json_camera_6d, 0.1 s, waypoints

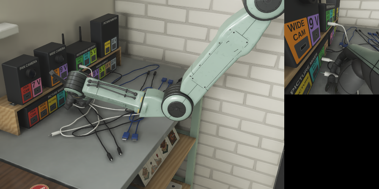R -282 44 1402, -48 61 62, 51 -38 77, 0, tips 22 42 129, 25 66 131, 8 54 75, -14 52 67. Base. Camera 707, 2 -89 -46
{"arm": {"position": [-0.282, 0.044, 1.402], "rotation": [-0.714, -0.689, 0.125, 0.506, -0.384, 0.772], "gripper": 0.000, "thumb": [0.022, 0.042, 0.129], "index": [0.025, 0.066, 0.131], "middle": [0.008, 0.054, 0.075], "ring": [-0.014, 0.052, 0.067]}, "base": [0.000, 0.000, 0.000]}

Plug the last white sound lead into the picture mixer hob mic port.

{"arm": {"position": [-0.287, 0.042, 1.404], "rotation": [-0.719, -0.685, 0.116, 0.494, -0.386, 0.779], "gripper": 0.001, "thumb": [0.022, 0.048, 0.126], "index": [0.026, 0.060, 0.128], "middle": [0.008, 0.054, 0.076], "ring": [-0.014, 0.051, 0.068]}, "base": [0.000, 0.000, 0.000]}
